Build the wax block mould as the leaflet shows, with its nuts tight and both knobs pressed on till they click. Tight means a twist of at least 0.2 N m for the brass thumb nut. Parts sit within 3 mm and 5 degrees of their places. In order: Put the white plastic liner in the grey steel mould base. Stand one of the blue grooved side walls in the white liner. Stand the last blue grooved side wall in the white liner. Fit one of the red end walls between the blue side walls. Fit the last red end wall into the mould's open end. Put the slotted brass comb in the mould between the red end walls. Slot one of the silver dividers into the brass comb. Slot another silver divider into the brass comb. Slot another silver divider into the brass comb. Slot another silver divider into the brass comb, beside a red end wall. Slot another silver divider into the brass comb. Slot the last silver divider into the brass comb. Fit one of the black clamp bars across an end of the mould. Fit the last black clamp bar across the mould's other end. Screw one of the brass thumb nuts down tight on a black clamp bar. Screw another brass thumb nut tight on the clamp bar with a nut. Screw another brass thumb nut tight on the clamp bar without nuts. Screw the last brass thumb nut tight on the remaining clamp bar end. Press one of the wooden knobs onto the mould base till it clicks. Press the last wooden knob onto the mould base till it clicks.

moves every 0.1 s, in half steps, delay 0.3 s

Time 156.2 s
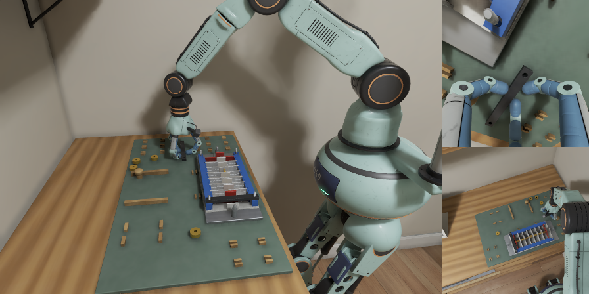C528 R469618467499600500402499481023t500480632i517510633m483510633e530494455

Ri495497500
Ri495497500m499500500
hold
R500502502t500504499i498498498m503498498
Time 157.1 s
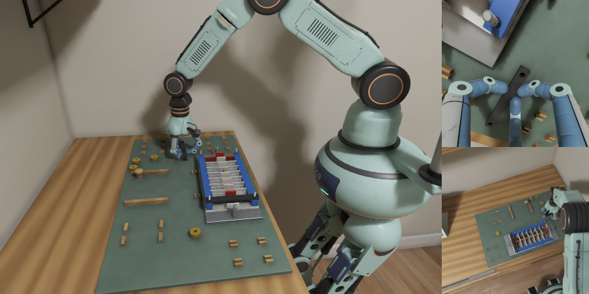C528 R469618467499600500402499481014t500479632i509507632m488507631e530494455

hold
R500504500i493490493
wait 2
R500484500
R500466500i494489493m504492496
R502448500500504500500i492492491m507494493
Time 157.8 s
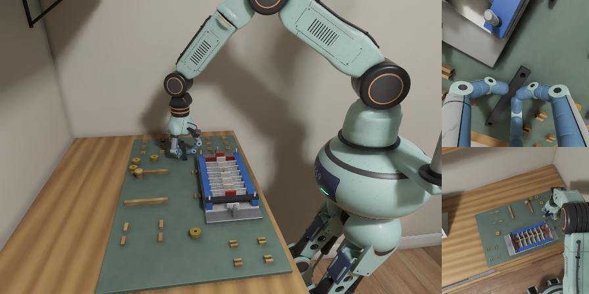C528 R469618467499600500402499481010t500480632i505507631m492507630e530494455

R507442496500510500500
R515442493502526500500
R524450489504544497500
R535466483504568497500
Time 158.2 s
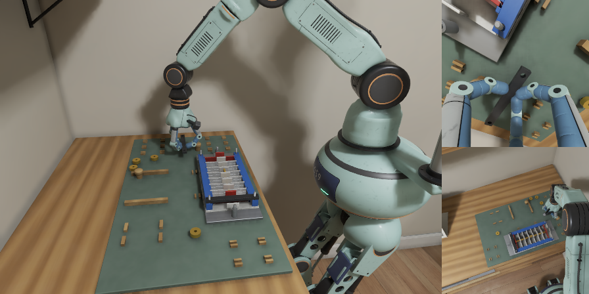C528 R469610467498600500401498484009t500480633i505507631m492507630e533490454

R549484478506588499500
R555496477508598500500
R554500475508600500500
R554500475508600500500
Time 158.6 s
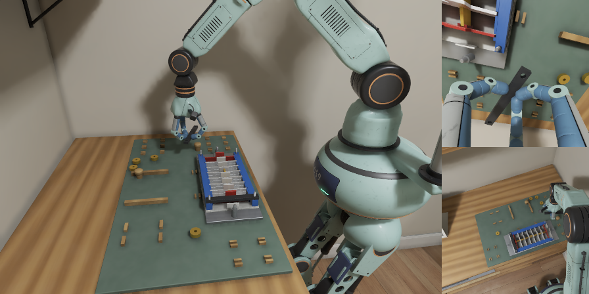C528 R476601464500600503403499525009t500480632i505507631m492507630e540482451

R552502475509596502500
R545506479507582505500
R536510485507564503500
R521514492504538501500i493491493m507493494
